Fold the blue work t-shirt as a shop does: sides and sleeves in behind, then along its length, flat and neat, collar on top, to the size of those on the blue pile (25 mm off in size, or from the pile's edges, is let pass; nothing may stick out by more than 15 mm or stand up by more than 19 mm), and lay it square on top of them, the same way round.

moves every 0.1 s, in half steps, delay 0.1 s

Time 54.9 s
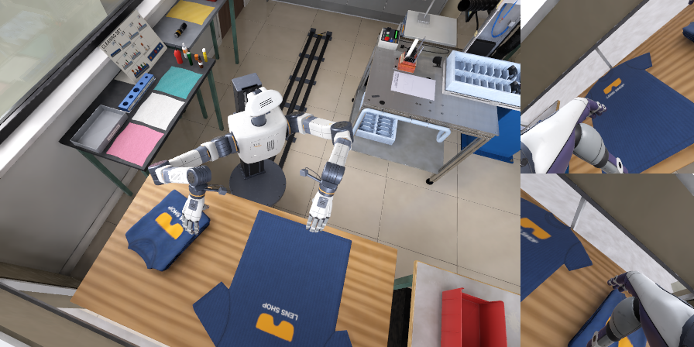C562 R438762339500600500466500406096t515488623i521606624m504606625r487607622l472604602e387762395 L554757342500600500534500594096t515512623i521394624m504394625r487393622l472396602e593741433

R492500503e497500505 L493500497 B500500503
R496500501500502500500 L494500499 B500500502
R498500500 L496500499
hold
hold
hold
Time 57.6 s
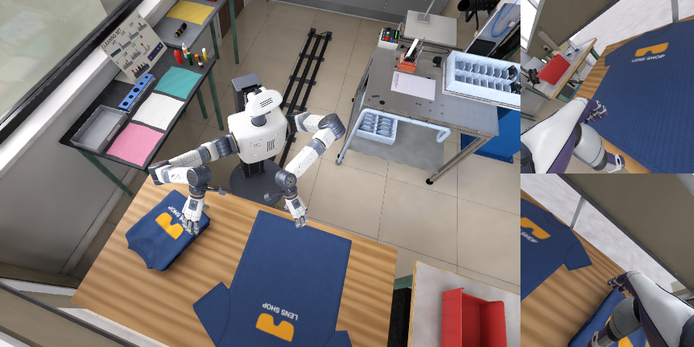C562 R438762339500600500466500406096t515488623i521606624m504606625r487607622l472604602e387762395 L536792351499600499444500583076t515498625i521407625m504407625r488407621l472405607e579731434

L478544512500466500500t500497500i500503500m500501500r500503500l500503501
L478544512500466498500t500491500i500506500m500503500e461516472
L478544512500466500500t500505500i500500499m500502500r500503500l500503501e470528466
L476544512500466500500m500503500e478538463
L478544514500466500500t500504500i500499500m499500500r500503500l500502501e480542461
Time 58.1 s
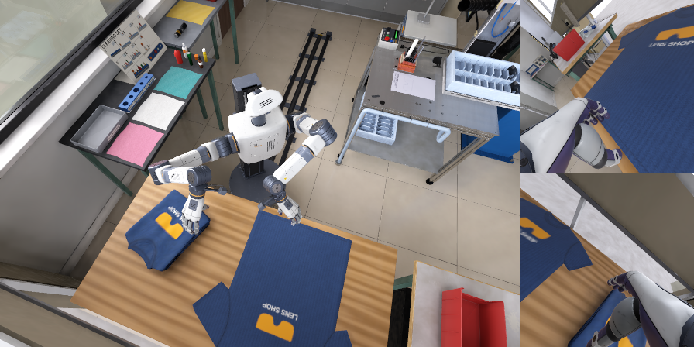C562 R438762339500600500466500406096t515488623i521606624m504606625r487607622l472604602e387762395 L531803355500600500422500562061t515488625i521414625m504411625r488411621l472410609e569734427

L480540511500470500500i500501500m500502500e482544462
L482536511500472500500t500502500m500500499r500502500l501502500e487544468
L485530508502478500500t500496500i500504500m500502500e488538474
L489524506502482500500t500499499i500502500m500502500r500501500e491530479
L492516503500488500500t500495499i500504500e496522485
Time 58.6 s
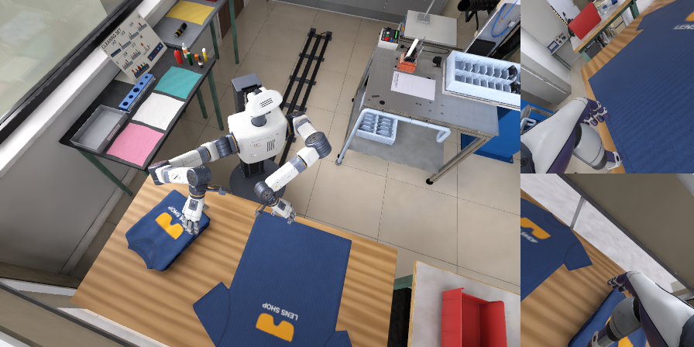C562 R438762339500600500466500406096t515488623i521606624m504606625r487607622l472604602e387762395 L525813358500600500408500539061t515491625i521416625m504414625r488414621l473413609e565746418

L494510503500492500500t500501500i501500500m500501500e500518490
Li500499500e503512495
hold
hold
L500500500
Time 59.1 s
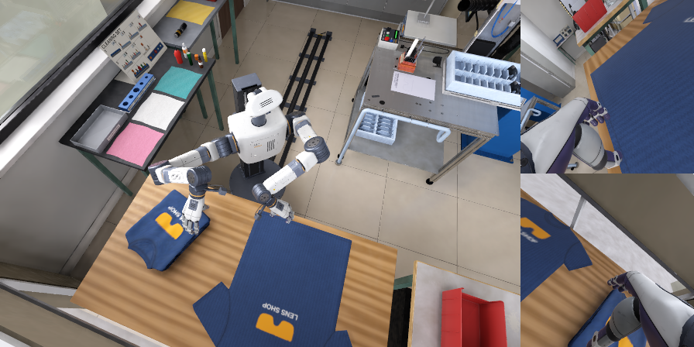C562 R438762339500600500466500406096t515488623i521606624m504606625r487607622l472604602e387762395 L524815358500600500406500534061t515491625i521416625m504415625r488415621l473413609e565749417

hold
L500502500
L500506500e505510495
L498512502e509518493
L496518503e509524491
L496520503e507524491
L496522503e506526489
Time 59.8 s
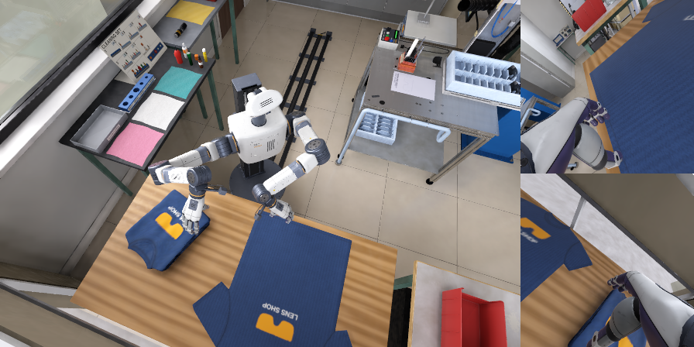C562 R438762339500600500466500406096t515488623i521606624m504606625r487607622l472604602e387762395 L524817358500600500406500534061t515491625i521416625m504415625r488415621l473413609e566752415

L496522503e506526489
L497524505e507524491
L496524503e507526491
L496522503e507528491
L496520503e505526491
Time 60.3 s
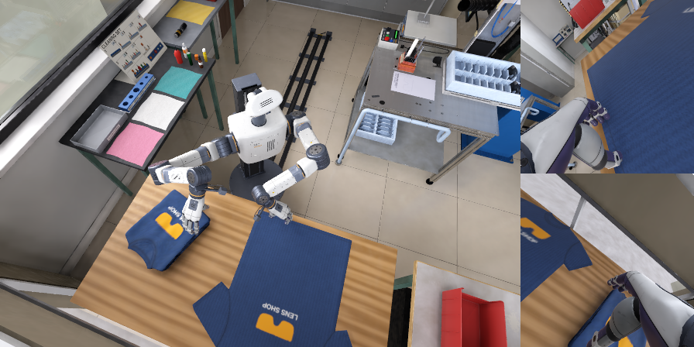C562 R438762339500600500466500406096t515488623i521606624m504606625r487607622l472604602e387762395 L523823359500600500406500534061t515491625i521416625m504415625r488415621l473413609e567759413

L498516502e505522493
Le503516495
L500504500
hold
hold
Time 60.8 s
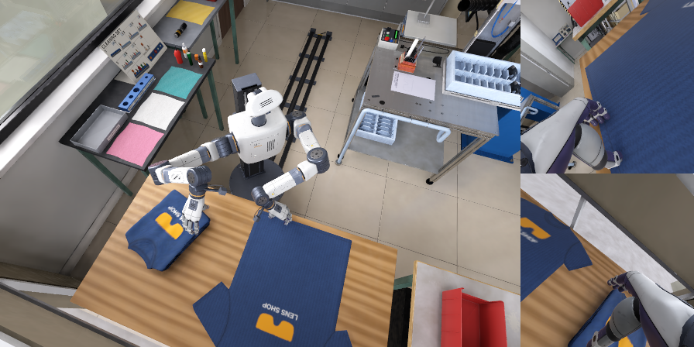C562 R438762339500600500466500406096t515488623i521606624m504606625r487607622l472604602e387762395 L523826360500600500406500534061t515491625i521416625m504415625r488415621l473413609e568763411

hold
L500502500e502508498
L500504500e506514497
L500504500e506514497
Le502508498
hold
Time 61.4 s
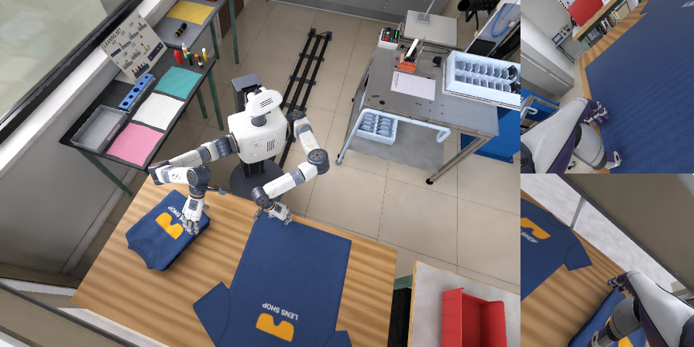C562 R438762339500600500466500406096t515488623i521606624m504606625r487607622l472604602e387762395 L523827360500600500406500534061t515491625i521416625m504415625r488415621l473413609e569765411

hold
L500502500t500496500i500503500m500501500r500506500l500506500
L500504500t501486499i500508500m500504500
Lt501477497i500513499m500507499r500505500e504512497
Lt501478496i500513499m500508499r500505500l500504500
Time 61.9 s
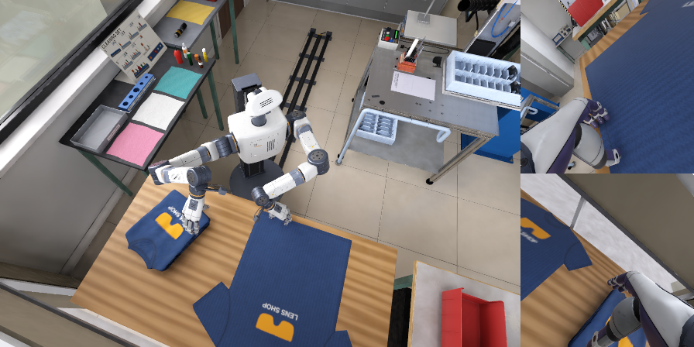C562 R438762339500600500466500406096t515488623i521606624m504606625r487607622l472604602e387762395 L523827360500600500406500534050t516483624i521420625m504417625r488420621l473419609e569766410

Lt500489498m500508500r500508500l500507500
Lt500499500i500506500m500507500r500509500l500509500
Lt499504501i500502500m500504500r500506500l500505500
Lt499509502i500497501m500499501r500498500l500498500
Lt499514502i500492501m500494501r500492500l500492500
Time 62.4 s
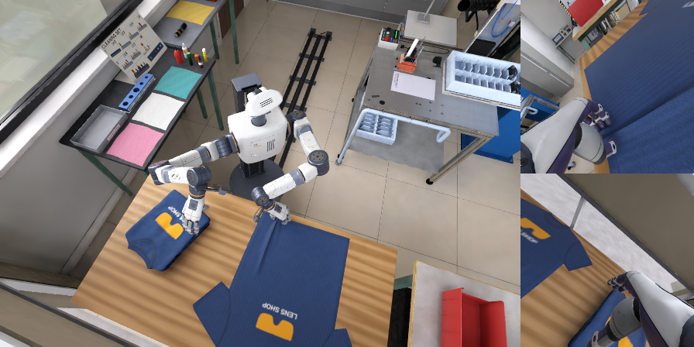C562 R438762339500600500466500406096t515488623i521606624m504606625r487607622l472604602e387762395 L523827360500600500406500534027t516471623i521430625m504427624r488429622l473427609e569767410

Lt499514502i500490501m500493501r500491500l500492500
Lt500512500i500491500m500494500l500494500
Lt500508500i500493500m500495500
Lt500506500i500495500
Li500496500
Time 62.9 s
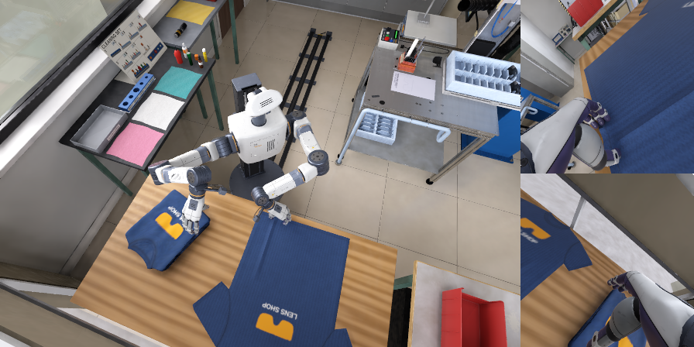C562 R438762339500600500466500406096t515488623i521606624m504606625r487607622l472604602e387762395 L523827360500600500406500534053t515488624i521420625m504420625r488420622l473418609e569767410

Lt500494500i500501500m500500501r500505500l500505500
Lt501483499i500508500m500504500
Lt502472495i500514498m500507499
Lt503469492i500517497m500509498r500502500l500502500
Lt501480494i500513498m500509499r500505500l500505500
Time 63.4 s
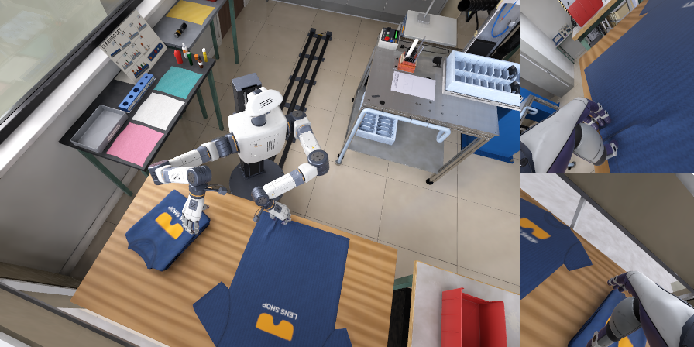C562 R438762339500600500466500406096t515488623i521606624m504606625r487607622l472604602e387762395 L523827360500600500406500534021t517464621i521431624m504425624r488425622l473423609e569767410

Lt500496500i500506500r500507500l500507500
Lt499505503i500501501
Lt499512504i500496501m500499501r500501500l500501500
Lt498518504i500493501m500497501r500496500l500497500
Lt499517503i500492501m500496501l500496500
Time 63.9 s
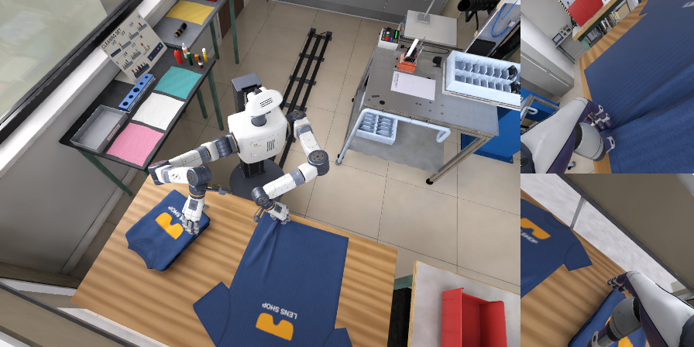C562 R438762339500600500466500406096t515488623i521606624m504606625r487607622l472604602e387762395 L523827360500600500406500534017t516464622i521435624m504430624r488431622l472429609e569767410

Lt499515502i500492501m500497501l500497500
Lt500510501i500493501m500497501
Lt500501501i500497501m500498501r500505500l500504500
Lt501491499i500503500m500501500l500505500
Lt501482497i500507499m500503499
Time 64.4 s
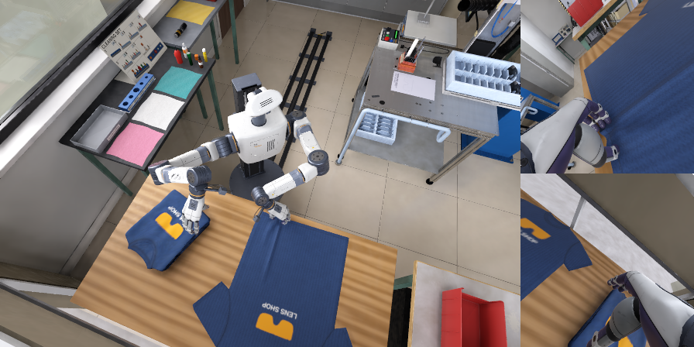C562 R438762339500600500466500406096t515488623i521606624m504606625r487607622l472604602e387762395 L523827360500600500406500534038t515480624i521427625m504427625r488430622l472427609e569767410

Lt502477494i500511498m500505499
Lt502478493i500512497m500506499r500501500l500501500
Lt501487496m500505499r500502500l500503500
Lt500492497i500507498m500505499r500504500l500504500
Lt500497500i500505500r500504500l500504500
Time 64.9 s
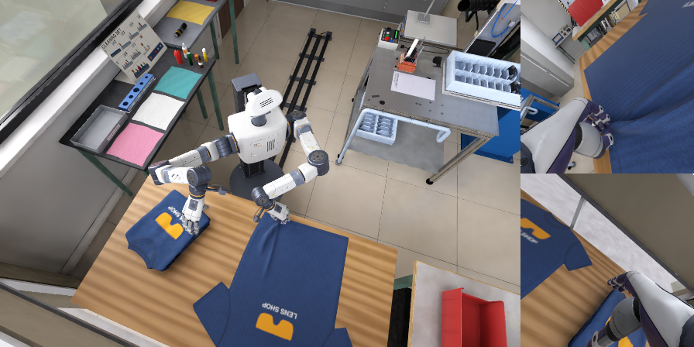C562 R438762339500600500466500406096t515488623i521606624m504606625r487607622l472604602e387762395 L523827360500600500406500534004t517454619i521439623m504433624r488434622l472432609e569767410

Lt500493498i500507499m500505500l500503500
Lr500503500l500503500
Lt501488495i499510497m500506499r500503500l500503500
Lr500503500l500503500
Lt502482491i499514495m500508498r500503500
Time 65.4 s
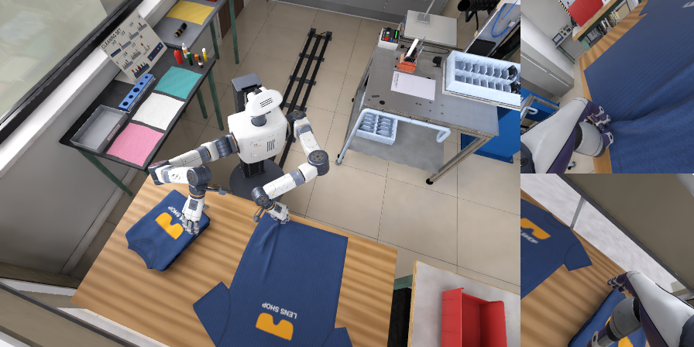C562 R438762339500600500466500406096t515488623i521606624m504606625r487607622l472604602e387762395 L523827360500600500406500534001t517454620i521440624m504437624r488439622l472437609e569767410

Li500515495l500502500
Lt503478488i500518493m501509497r500502500
Lt503476486i499519492m501509496r500502500l500502500
Li499520492m500510496
Lt503475486r500502500l501502500
L500502500
Lm501510496
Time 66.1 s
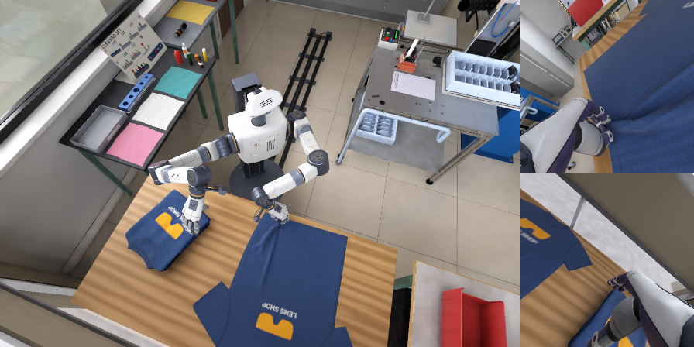C562 R438762339500600500466500406096t515488623i521606624m504606625r487607622l472604602e387762395 L523827360500600500406500534000t518453620i523440625m504439624r488443622l472441609e569767410

Lt502475485i497521491m501511496r500501500l500501500
Ll500501500
Lt502474485r500501500
Ll500501500
Li495521491
Lm501511495r500501500
Li496522491
hold
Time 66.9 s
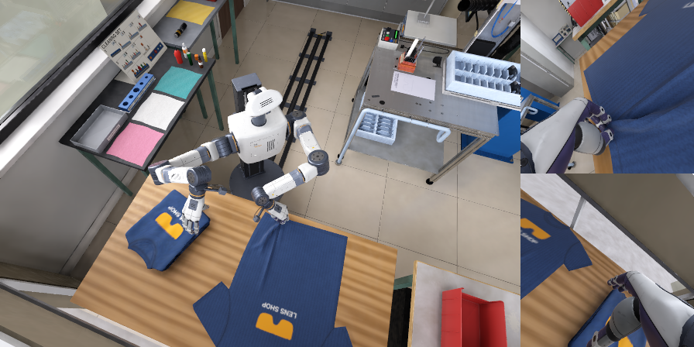C562 R438762339500600500466500406096t515488623i521606624m504606625r487607622l472604602e387762395 L523827360500600500406500534000t518452620i522439625m504439625r488445622l473443609e569767410

hold
Lm500511495l500501500
Lt502473484
hold
L500502500
L500500502m500512495
L503494504i496523490
L503488506
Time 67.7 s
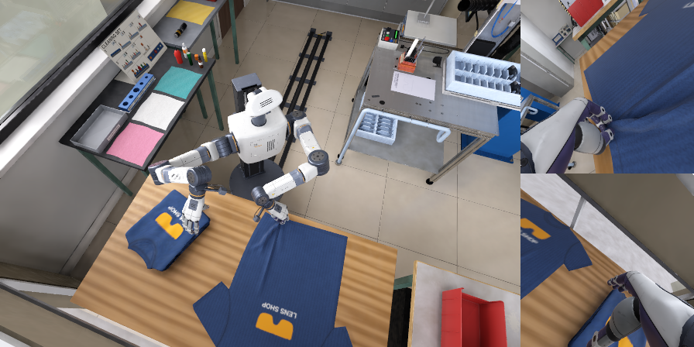C562 R438762339500600500466500406096t515488623i521606624m504606625r487607622l472604602e387762395 L523826360500600500406500534000t519453621i524440626m504439625r488446622l473444609e569767410

L504482510r500501500
L506478513i493522491l500501500
L506476515
L509474519t503476485m500507497r500501500
L512474522i497523490
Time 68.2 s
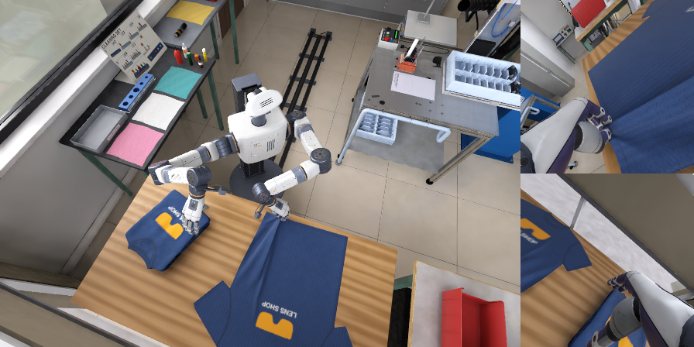C562 R438762339500600500466500406096t515488623i521606624m504606625r487607622l472604602e387762395 L524821363500600500406500534000t515449619i522441626m504445623r488446622l472445609e572765411

L514476526500502500500m501508497l500501500e519470515
L513478530500504500500e518458522
L515480532e516450526
L517482534502504500500i502525489r500501500e517450528
L519484533e517448532
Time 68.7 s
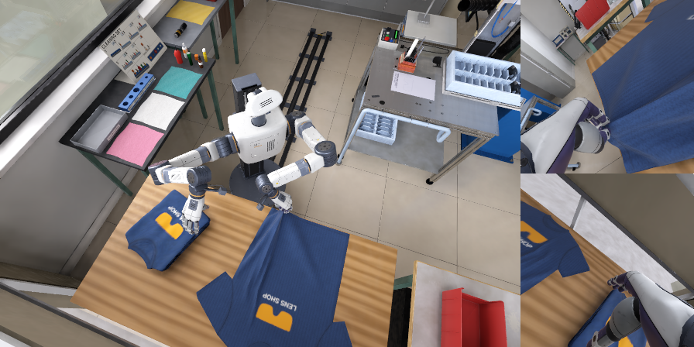C562 R438762339500600500466500406096t515488623i521606624m504606625r487607622l472604602e387762395 L528816370500600499407500536000t512448619i518440626m503443624r488447622l472446609e576756416

L520486535500504500500e517452532
L520486537500504500500e521462531
L520486539
L522488539502504500500
L522488537e527476528
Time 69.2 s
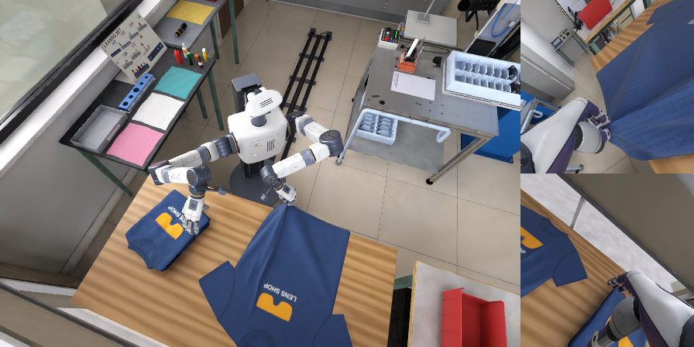C562 R438762339500600500466500406096t515488623i521606624m504606625r487607622l472604602e387762395 L533812379500600500408500539000t513448619i519440626m503443624r488448622l472446609e581746423

L522488537500504500500e520462535
L522486537500504500500e520464537
L522486537
L524488535502504500500
L523488533e523480533
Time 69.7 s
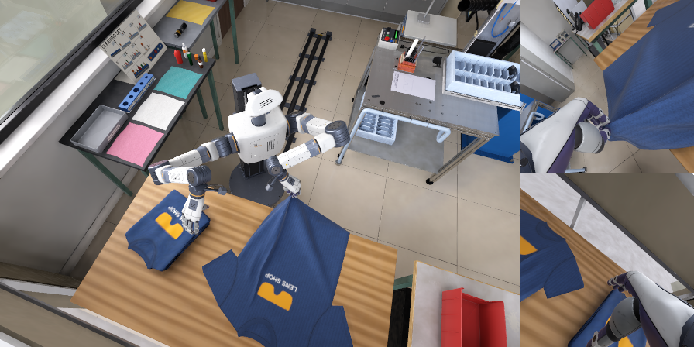C562 R438762339500600500466500406096t515488623i521606624m504606625r487607622l472604602e387762395 L539809390500600500409500542000t513448619i519440626m503443624r488448622l472446609e589739433

L523486533500504500500e517466544
L524486535e517470544
L524486535500504500500e524484537
L525488532e529492532
L527488530500504500500
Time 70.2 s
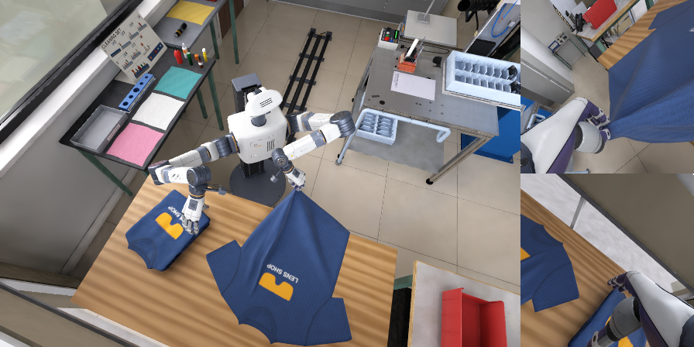C562 R438762339500600500466500406096t515488623i521606624m504606625r487607622l472604602e387762395 L545806397500600500411500545000t513448619i519440626m503443624r488448622l472446609e593734441

L525488530500504500500
L525486532502504500500
L527486532502504500500
L527488530
L527490528500502500500
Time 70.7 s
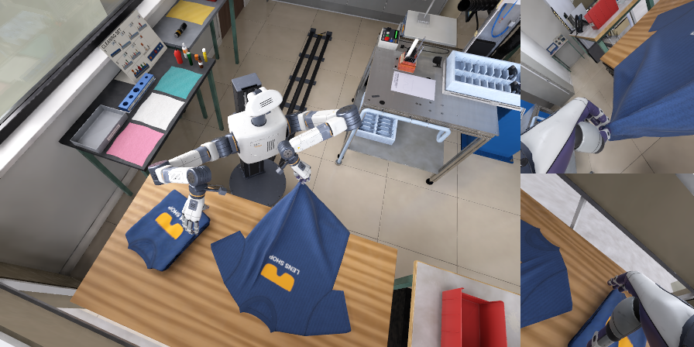C562 R438762339500600500466500406096t515488623i521606624m504606625r487607622l472604602e387762395 L552802405500600500412500548000t513448619i519440626m503443624r488448622l472446609e601733450

L522492525500504500500
L520492521
L517492516
L514494512
L509496509500502500500
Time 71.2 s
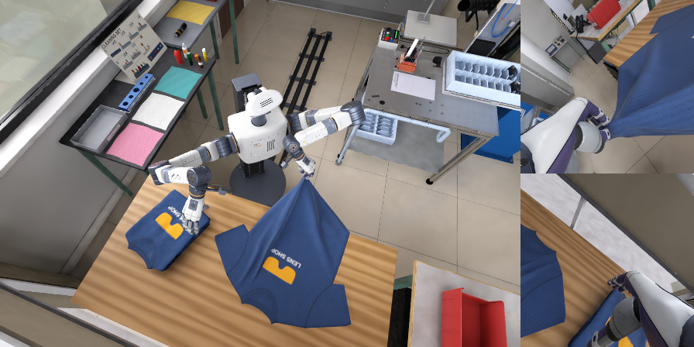C562 R438762339500600500466500406096t515488623i521606624m504606625r487607622l472604602e387762395 L557800411500600500413500549000t513448619i519440626m503443624r488448622l472446609e609734458

L505498505
hold
L500500502
hold
hold
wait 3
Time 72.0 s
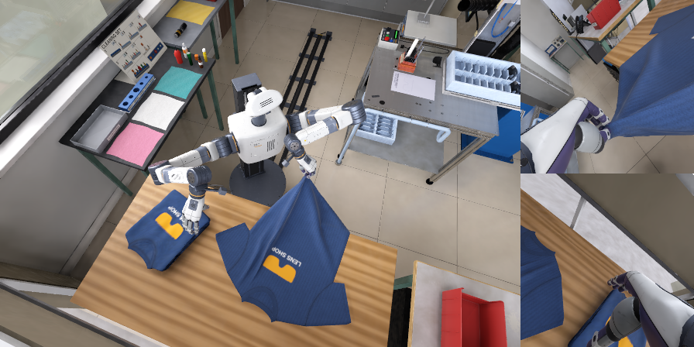C562 R438762339500600500466500406096t515488623i521606624m504606625r487607622l472604602e387762395 L558800412500600500413500550000t513448619i519440626m503443624r488448622l472446609e609735459

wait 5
R504502497500498498500
R509504494
R515508494501494494500
R521512491501492492500
R526516488500490490500
R532518485500488488500
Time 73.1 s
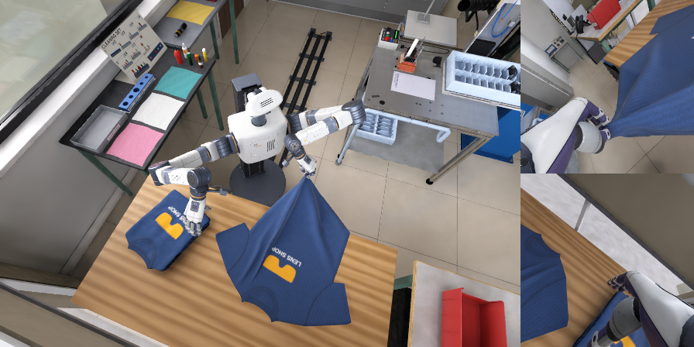C562 R441764338504600500469501405096t515488623i521606624m504606625r487607622l472604602e387763395 L558800412500600500413500550000t513448619i519440626m503443624r488448622l472446609e609735459

R540520484499486484500
R546522483501486480500
R552522482501484478500
R556524483500484474500
R562524484502482471500
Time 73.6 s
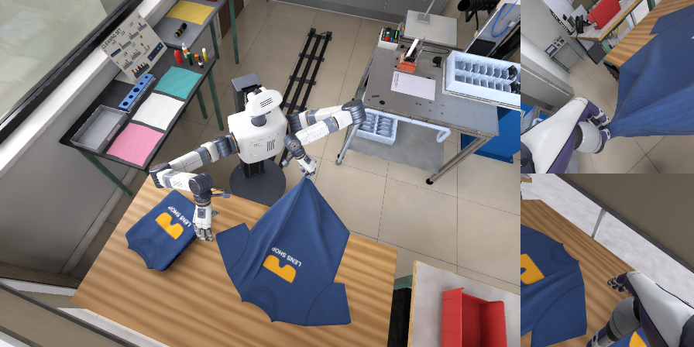C562 R452769334518598502481505402096t515488623i521606624m504606625r487607622l472604602e387765393 L558800412500600500413500550000t513448619i519440626m503443624r488448622l472446609e609735459

R567524485503482467500
R571522487502482463500
R573520488504484459500
R574514492505486457500
R572510493507488454500e496518499
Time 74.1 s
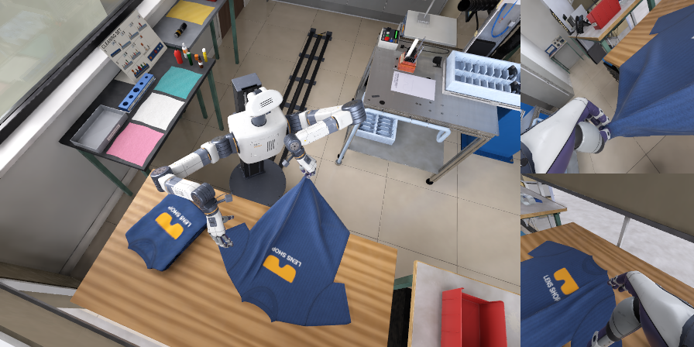C562 R470774330545589509499510401096t515488623i521606624m504606625r487607622l472604602e387770391 L558800412500600500413500550000t513448619i519440626m503443624r488448622l472446609e609735459

R572506493506490450500
R567498491508492446500
R563494488511494442500
R552488484513498439500
R543482479512504437500
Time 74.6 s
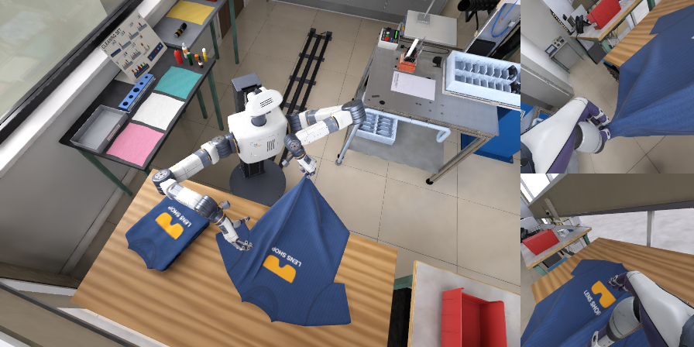C562 R489774328577560519513514402096t515488623i521606624m504606625r487607622l472604602e387776389 L558800412500600500413500550000t513448619i519440626m503443624r488448622l472446609e609735459

R532478473514508435500
R519476467516512435500
R501478455516518435500
R485478446518522434500
R470482440520526434500
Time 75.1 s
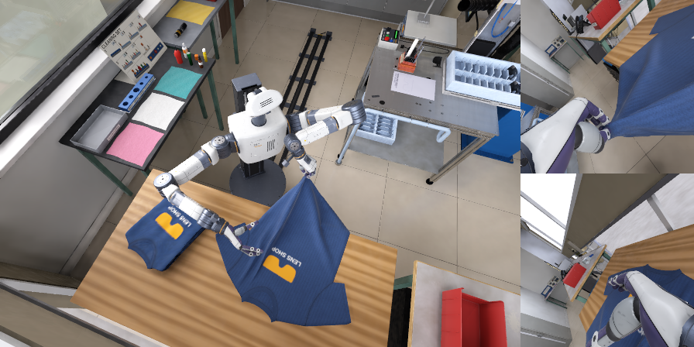C562 R497767320598507516515518403096t515488623i521606624m504606625r487607622l472604602e387784389 L558800412500600500413500550000t513448619i519440626m503443624r488448622l472446609e609735459

R455482432523532429500
R442476426527534425500
R433464420532536418500e511516490
R426456415540536411500
R423462413548534405500
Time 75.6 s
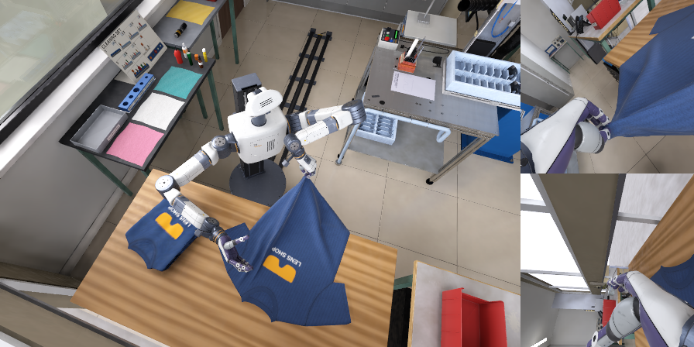C562 R484757302583446486505533406096t515488623i521606624m504606625r487607622l472604602e387789389 L558800412500600500413500550000t513448619i519440626m503443624r488448622l472446609e609735459

R424474417549532403500
R427500422554532406500
R434530429557532412500
R444560442562534417500
R457584458565534423500
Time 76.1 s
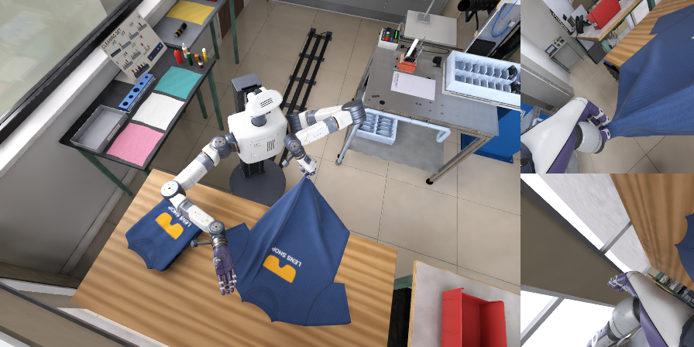C562 R462754279514422438519563425096t515488623i521606624m504606625r487607622l472604602e395790381 L558800412500600500413500550000t513448619i519440626m503443624r488448622l472446609e609735459

R472596476566530429500
R484596488565528435500
R496584499562522442500
R505564505557516448500e524484484
R509544509551510449500e517470489 Le500498498
